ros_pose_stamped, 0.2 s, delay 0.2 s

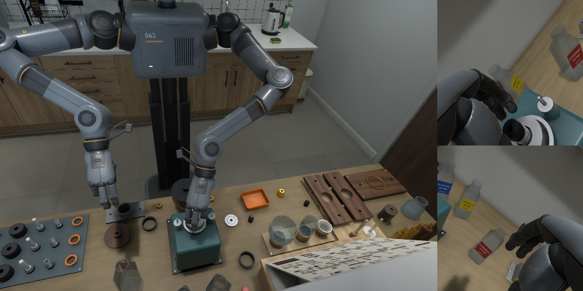R 538 -226 295, 0 0 -100, 100 2 0, 72, tips 17 2 124, 28 91 125, 6 91 125, -13 40 67. L 612 8 223, 0 -1 -100, -93 37 -1, 46, tips 17 -14 124, 26 -76 124, 6 -78 124, -13 -40 67. Base. Camera 1033 -77 915, -70 23 -68, 24 97 8
right_pose: {position: {x: 0.5378, y: -0.2257, z: 0.2953}, orientation: {x: 0.701, y: 0.713, z: 0.000, w: 0.000}}
right_gripper: {position: 0.0723}
right_thumb: {thumb_x: 0.0171, thumb_y: 0.0022, thumb_z: 0.1237}
right_index: {index_x: 0.0276, index_y: 0.0907, index_z: 0.1250}
right_middle: {middle_x: 0.0056, middle_y: 0.0913, middle_z: 0.1248}
right_ring: {ring_x: -0.0131, ring_y: 0.0403, ring_z: 0.0667}
left_pose: {position: {x: 0.6118, y: 0.0083, z: 0.2232}, orientation: {x: -0.561, y: 0.828, z: -0.003, w: 0.000}}
left_gripper: {position: 0.0459}
left_thumb: {thumb_x: 0.0173, thumb_y: -0.0142, thumb_z: 0.1236}
left_index: {index_x: 0.0262, index_y: -0.0756, index_z: 0.1244}
left_middle: {middle_x: 0.0056, middle_y: -0.0776, middle_z: 0.1244}
left_ring: {ring_x: -0.0131, ring_y: -0.0401, ring_z: 0.0666}
base: {forward: 0.0000, left: 0.0000, turn_left: 0.000}

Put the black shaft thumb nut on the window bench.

right_thumb: {thumb_x: 0.0172, thumb_y: 0.0023, thumb_z: 0.1237}
right_index: {index_x: 0.0277, index_y: 0.0908, index_z: 0.1249}
right_middle: {middle_x: 0.0056, middle_y: 0.0914, middle_z: 0.1248}
right_ring: {ring_x: -0.0131, ring_y: 0.0403, ring_z: 0.0668}
left_pose: {position: {x: 0.6118, y: 0.0081, z: 0.2235}, orientation: {x: -0.561, y: 0.828, z: -0.003, w: 0.000}}
left_gripper: {position: 0.0332}
left_thumb: {thumb_x: 0.0171, thumb_y: -0.0204, thumb_z: 0.1236}
left_index: {index_x: 0.0259, index_y: -0.0688, index_z: 0.1244}
left_middle: {middle_x: 0.0056, middle_y: -0.0695, middle_z: 0.1244}
left_ring: {ring_x: -0.0132, ring_y: -0.0401, ring_z: 0.0660}
